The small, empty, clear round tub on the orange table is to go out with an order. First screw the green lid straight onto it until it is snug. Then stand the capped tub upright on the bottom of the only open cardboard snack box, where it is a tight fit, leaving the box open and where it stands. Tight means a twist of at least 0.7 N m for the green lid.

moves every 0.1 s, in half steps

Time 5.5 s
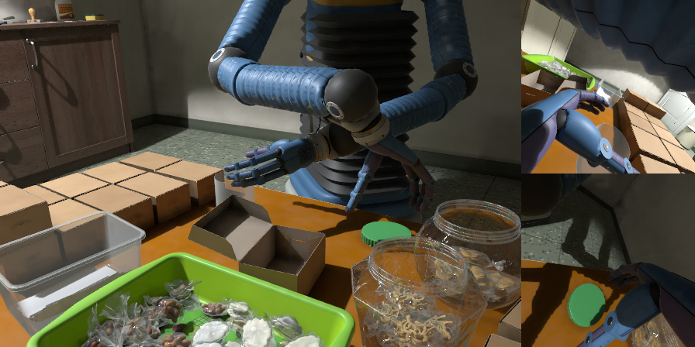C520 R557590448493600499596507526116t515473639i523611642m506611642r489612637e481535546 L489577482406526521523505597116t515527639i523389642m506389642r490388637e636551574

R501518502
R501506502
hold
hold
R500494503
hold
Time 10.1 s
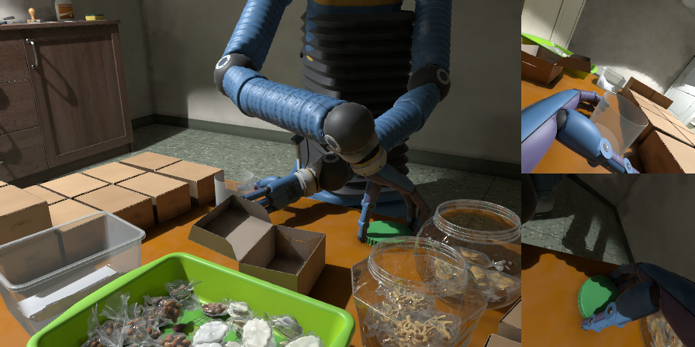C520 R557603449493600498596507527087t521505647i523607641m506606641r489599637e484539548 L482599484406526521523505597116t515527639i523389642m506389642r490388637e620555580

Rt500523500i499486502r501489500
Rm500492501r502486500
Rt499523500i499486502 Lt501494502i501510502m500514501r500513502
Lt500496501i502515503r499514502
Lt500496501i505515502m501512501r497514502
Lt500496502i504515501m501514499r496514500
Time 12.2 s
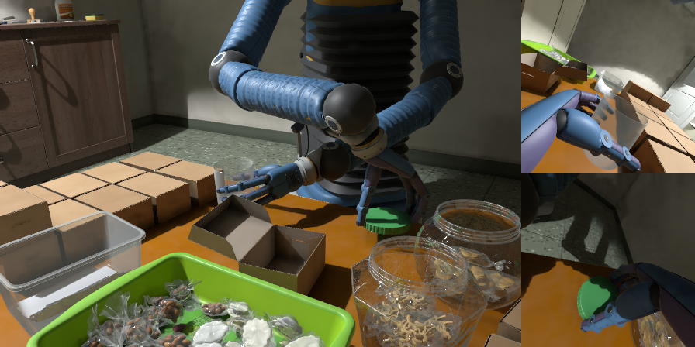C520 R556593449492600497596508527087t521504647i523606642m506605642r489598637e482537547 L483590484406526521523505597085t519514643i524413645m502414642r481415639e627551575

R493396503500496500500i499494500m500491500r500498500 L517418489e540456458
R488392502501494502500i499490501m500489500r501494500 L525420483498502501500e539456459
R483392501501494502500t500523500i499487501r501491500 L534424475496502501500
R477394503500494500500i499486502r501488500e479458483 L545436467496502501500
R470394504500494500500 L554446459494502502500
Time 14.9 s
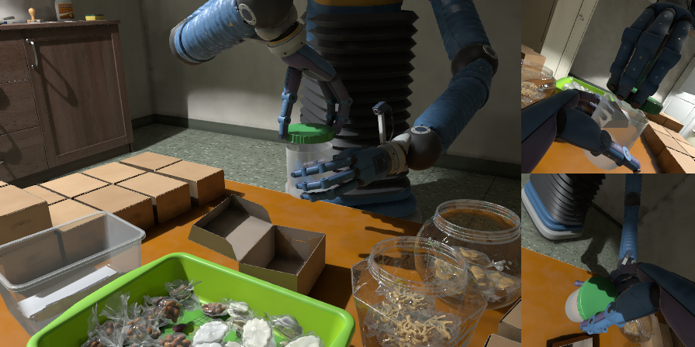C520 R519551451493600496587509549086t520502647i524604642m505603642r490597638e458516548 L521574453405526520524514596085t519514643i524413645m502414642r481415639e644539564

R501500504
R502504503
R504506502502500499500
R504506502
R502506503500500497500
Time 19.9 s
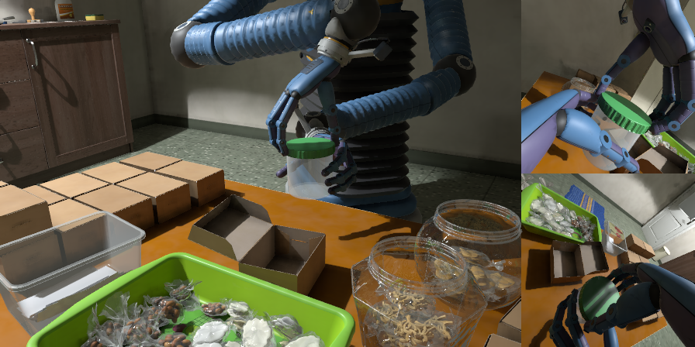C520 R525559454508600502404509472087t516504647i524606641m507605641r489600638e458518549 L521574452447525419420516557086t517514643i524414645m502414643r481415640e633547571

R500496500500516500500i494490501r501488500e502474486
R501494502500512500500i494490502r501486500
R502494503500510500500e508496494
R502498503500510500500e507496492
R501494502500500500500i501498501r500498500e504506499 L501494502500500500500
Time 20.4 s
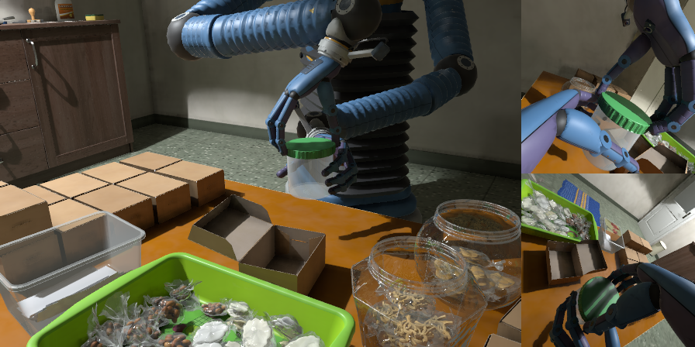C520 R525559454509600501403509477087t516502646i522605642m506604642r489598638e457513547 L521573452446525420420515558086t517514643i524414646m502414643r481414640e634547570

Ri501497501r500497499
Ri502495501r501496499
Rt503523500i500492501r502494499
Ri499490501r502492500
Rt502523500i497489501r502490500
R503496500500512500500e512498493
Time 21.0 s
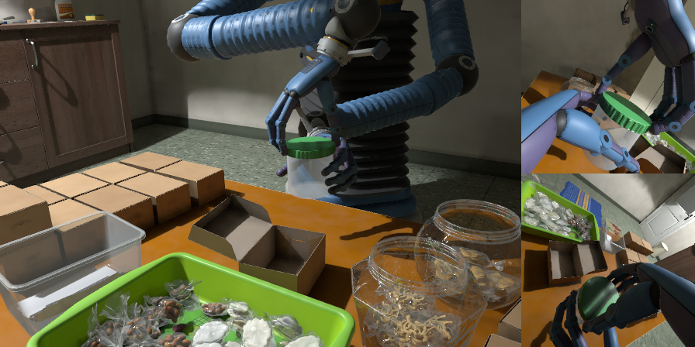C520 R525558454509600502403509475086t518503647i525605642m506604642r490598637e457514547 L521573452445525420421515559086t518514643i524413645m502414643r481415640e635547570

R502496499500520500500e512480486
R502496499500524500500e509466480
R501496502501524502500t506524500i498499500r499498501e507466479
Rt508524501i496499501r499496502 L500496500
R501496502500510500500t509524501i495498501r499494502
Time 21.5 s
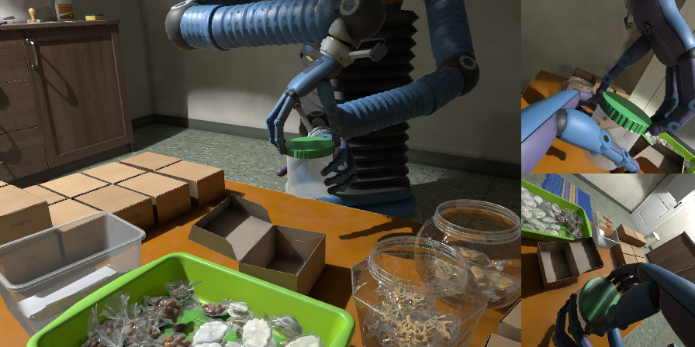C520 R525558454509600501401509489087t513503646i525604642m507604642r489599637e458507544 L521573452444525421421515560086t517514643i524414646m502414643r481415640e635547570

R501494502i494495501m497486500r499490501
Rt510523500i495492500r500488500
hold
hold
Lt496504499i500489500m499489500r499489500
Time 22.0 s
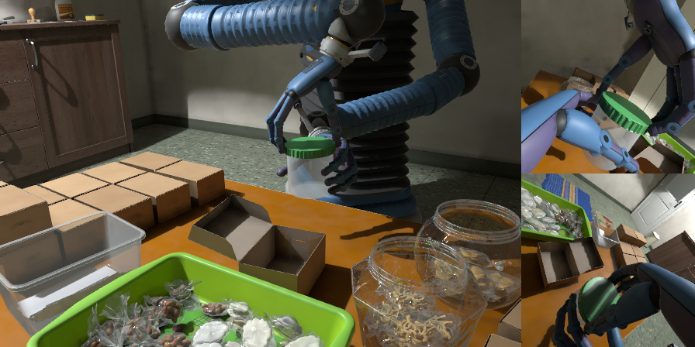C520 R525558454509600500401509489087t515502646i520605642m507604642r489597638e457507544 L521573452444525421422515560086t517514643i524414646m502414643r481414640e635547570

Lt495518493i500485499m499486501r498486500
Li498485499m498486501r498486500
Lt498516493i499485498m500485500r501485498
R501496502500504500500 Lt499503499i500486497m503485499r505485498
Lt500497502i501489497m504487499r506487498
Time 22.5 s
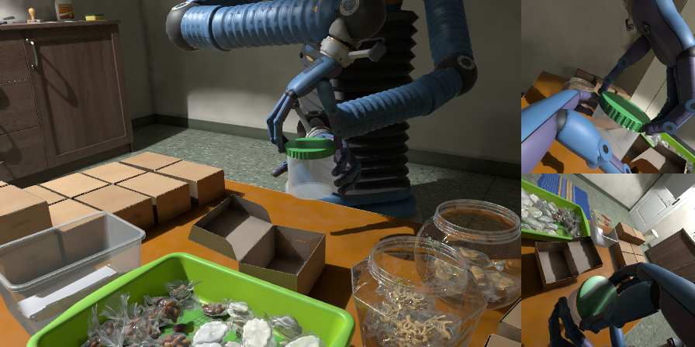C520 R525558454509600500401509492086t524502646i518605641m504602642r488594638e458507543 L521573452446525420420516558116t512533636i523393644m501394644r481395639e634547570

Lt500496502i500495498m504493499r506493499
Lm502498499r504497499
Lt500499500
Lr502500500
Lr501500500
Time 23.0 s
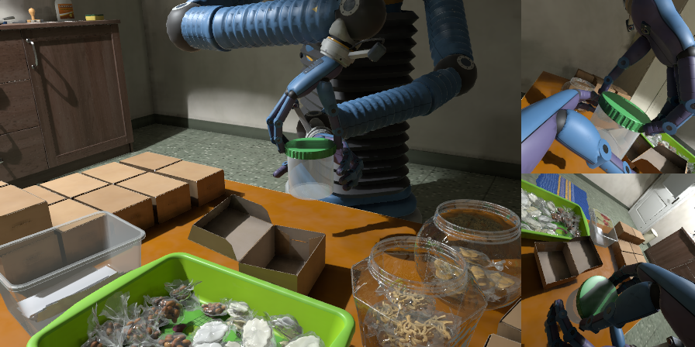C520 R525558454509600500401509493086t524502646i518605641m504602642r488594638e458507543 L521573452447525419420516558116t512527638i523386642m505385642r488384637e634547570

hold
R501494502500498500500 Lt500499501
Lm501500500
L506496508t500500501
L517496517
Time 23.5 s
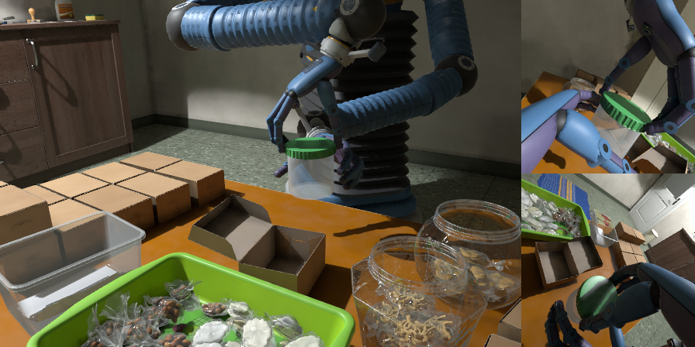C520 R525558454509600501401509492086t524502646i518605641m504602642r488594638e458507543 L522573452447525419420516558116t512526639i523386642m506385642r489384637e634547571

L527494534
L537492552e551520516
R501496494e505490493 L548494567e566524522
R501496482e510474484 L552492578e572528527
R499496460e520462474 L553490586e575530530
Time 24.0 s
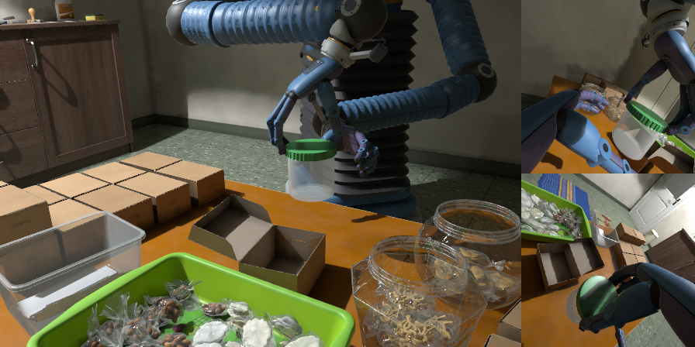C520 R525559451509600501401509492086t524502646i518605641m504602642r488594638e459504542 L533572469447525419420516558116t512526639i523386642m506385642r489384637e650553576

R495494440e531456465 L553486588e572528532
R487492423498498501500e542466463 L550484585e567524533
R478492412e552480466 L545482579e559518529
R468496408498498501500e556488468 L538482570e548514525
R460498409500498503500e557490469 L532482556e539510520
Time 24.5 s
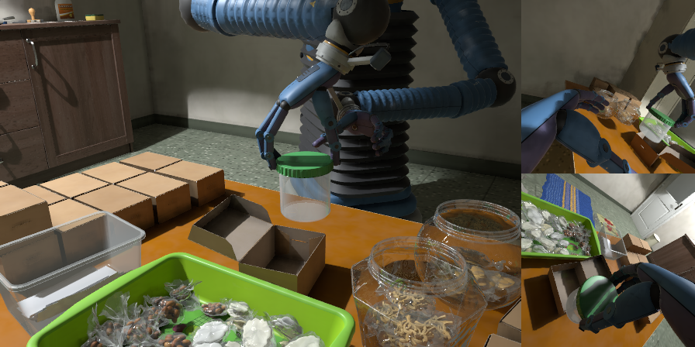C520 R519558429508600502401508491086t524502646i518605641m504602642r488594638e469496534 L545569489447525419420516558116t512526639i523386642m506385642r489384637e668558584

R458502421500496503500e552494476 L522484541
R460508440e542498482 L514486527
R467514462497498502500 L508490517
R481518482
R493512495
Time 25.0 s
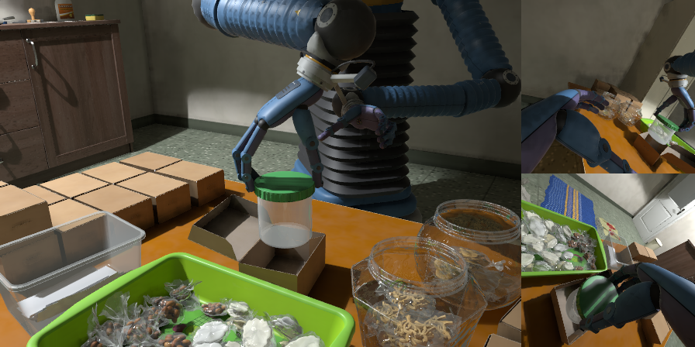C520 R511563417507600502401507489086t524502646i518605641m504602642r488594638e477494530 L548567494447525419420516558116t512526639i523386642m506385642r489384637e673559586

L501494502
hold
R501496502
hold
hold
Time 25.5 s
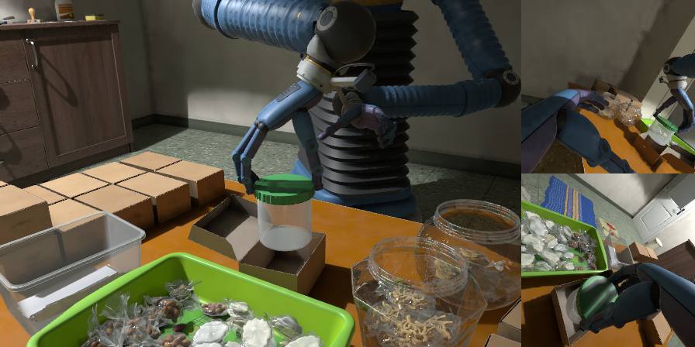C520 R511563416507600501401507489086t524502646i518605641m504602642r488594638e477495530 L548567494447525419420516558116t512526639i523386642m506385642r489384637e673559586

hold
L500498503
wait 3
R500498503
R501502502
R501506502
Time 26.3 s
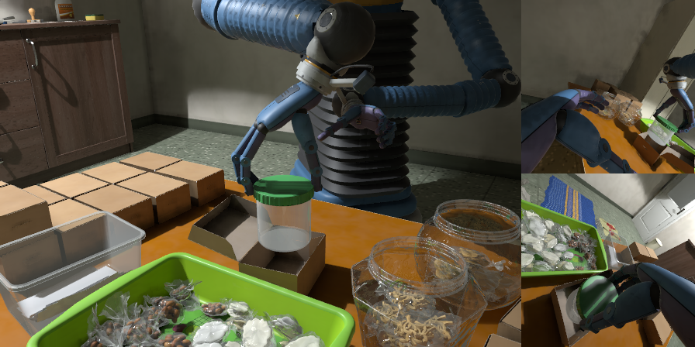C520 R511564416507600501401507489086t524502646i518605641m504602642r488594638e477495530 L548567494447525419420516558116t512526639i523386642m506385642r489384637e673560586

R502506503500500503500
R500510503
R501514502
R501520502
R502526503
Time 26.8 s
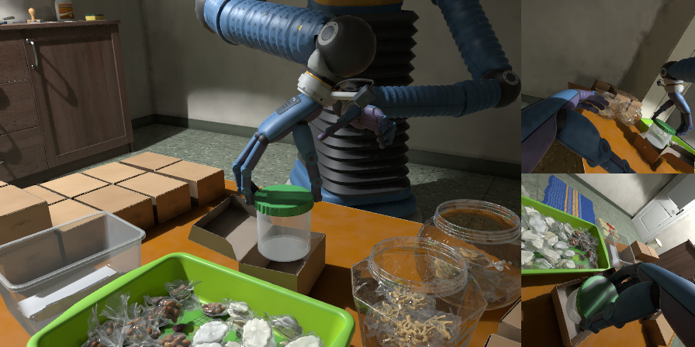C520 R511569416506600501401506489086t524502646i518605641m504602642r488594638e479498530 L548567494447525419420516558116t512526639i523386642m506385642r489384637e673560586

R502532503
R501536502
R501534502
R501528502e520514499
R500522503e517510499
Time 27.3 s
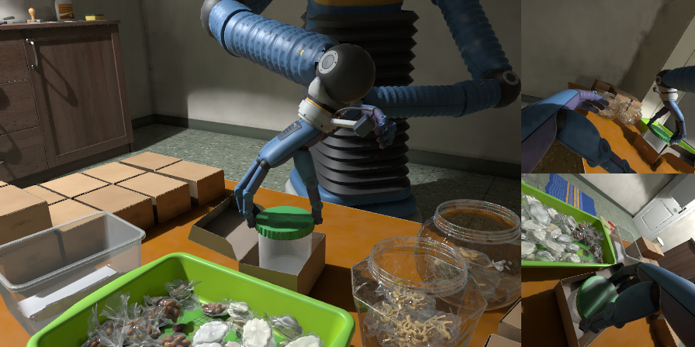C520 R511579416506600501401506489086t524502646i518605641m504602642r488594638e481502530 L548567494447525419420516558116t512526639i523386642m506385642r489384637e673560586

R500516503e516510497
R500510503e516510497
R501504502
R501498502
L500496503
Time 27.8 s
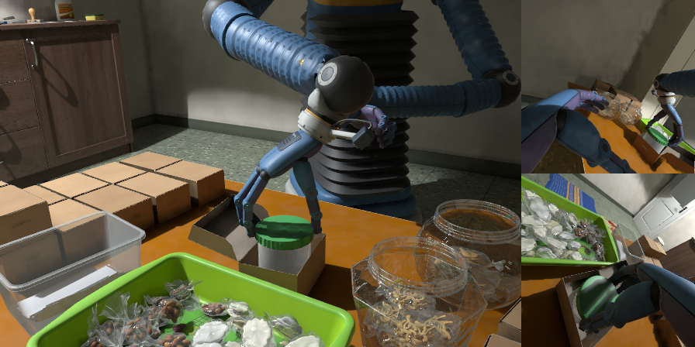C520 R511582416506600501401506489086t524502646i518605641m504602642r488594638e482503530 L548567494447525419420516558116t512526639i523386642m506385642r489384637e673560586

hold
hold
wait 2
R502494503
R504492502
hold
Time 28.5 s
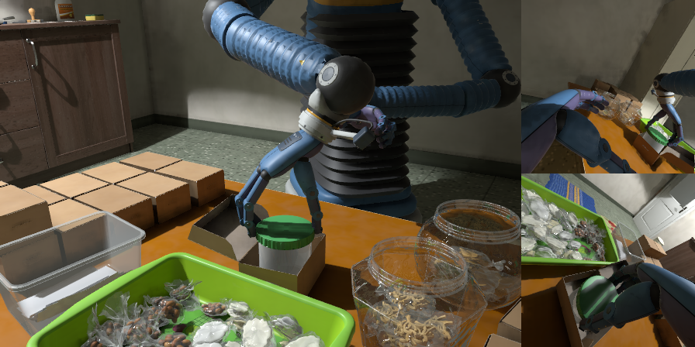C520 R512582416506600501401506489086t524502646i518605641m504602642r488594638e482503530 L548567494447525419420516558116t512526639i523386642m506385642r489384637e673560586

R501494502
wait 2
Rt495486498i500508499m500511500r500512499
Rt494482496i499511498m499514498r500514499
Rt495482496i499513497m499514498r500514498
Rt497481494i502507499m500509499r500512498
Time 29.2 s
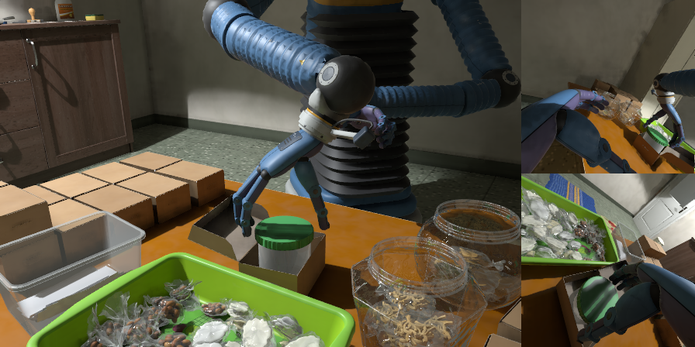C520 R512582416506600501401506489114t519487643i517616639m503615641r488607637e482503530 L548567494447525419420516558116t512526639i523386642m506385642r489384637e673560586

Rt499488496i504500501m502502501r501507500
Ri505496502m502499502
Rt500497499m502497501r501502501
hold
Rt500498499
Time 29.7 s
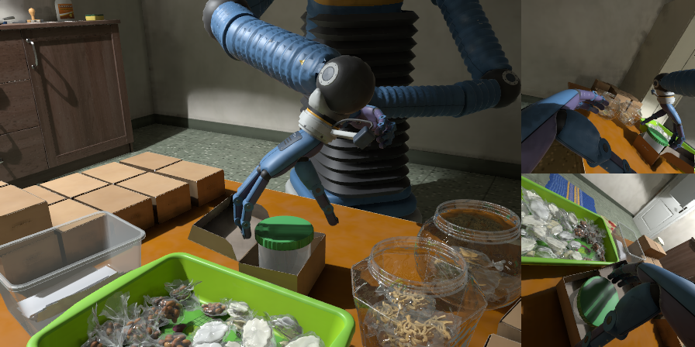C520 R511582416506600501401506489116t518474639i522615641m506615642r489616637e482503530 L548567494447525419420516558116t512526639i523386642m506385642r489384637e673560586

Ri501500500
hold
hold
R500482503t500501500
R501466504
R501444507t500501501
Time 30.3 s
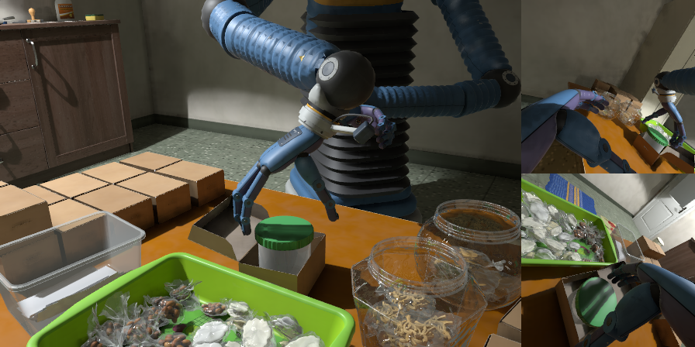C520 R512579417506600501401506489116t518474639i523615641m506615642r489616637e481502530 L548567494447525419420516558116t512526639i523386642m506385642r489384637e673560586

R501430514t500501501
R501416527t500500501e467472506
R504414540t500499499e456470512
R503418554e450476517
R504428563t500499500e448484521
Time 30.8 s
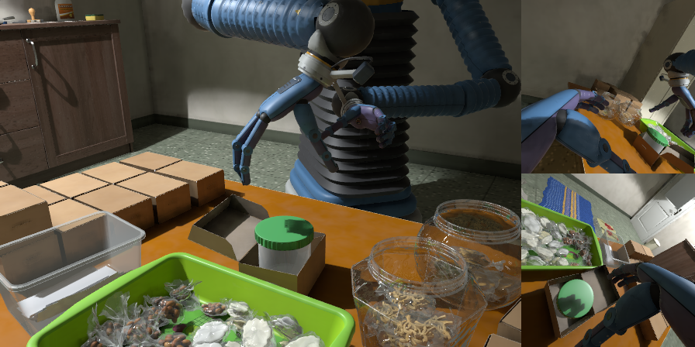C520 R512560425505600500401505489116t518473638i523615641m506615642r489616637e469495534 L548567494447525419420516558116t512526639i523386642m506385642r489384637e673559586

R504440566t500499500e451488522
R506454562t500500501
R505468547502500499500
R503480533
R501490517
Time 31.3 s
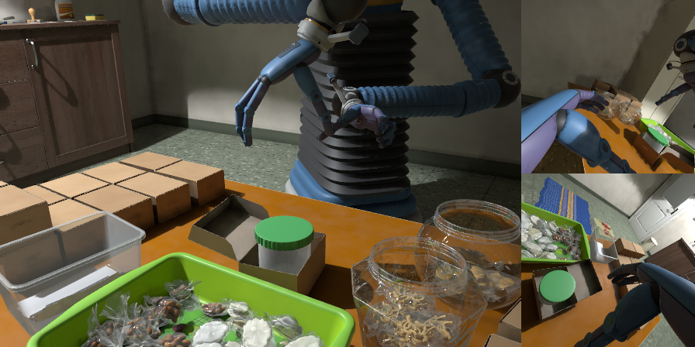C520 R513550438506600500401506489116t518474639i523615641m506615642r489616637e458492539 L548567494447525419420516558116t512526639i523386642m506385642r489384637e673560586

R502494506t500499500
hold
hold
hold
hold
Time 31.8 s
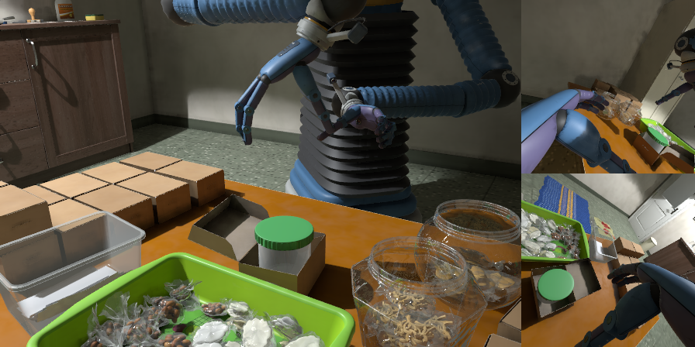C520 R513549439506600501401506489116t518473639i523615641m506615642r489616637e457492539 L548567494447525419420516558116t512526639i523386642m506385642r489384637e673560586

hold
hold
hold
hold
hold
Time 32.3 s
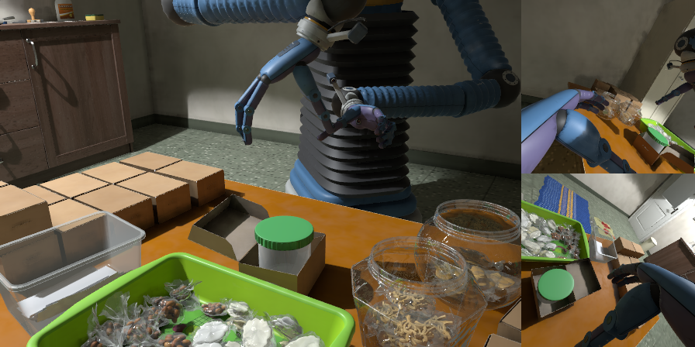C520 R513549439506600501401506489116t518473639i523615641m506615642r489616637e457492539 L548567494447525419420516558116t512526639i523386642m506385642r489384637e673560586

done
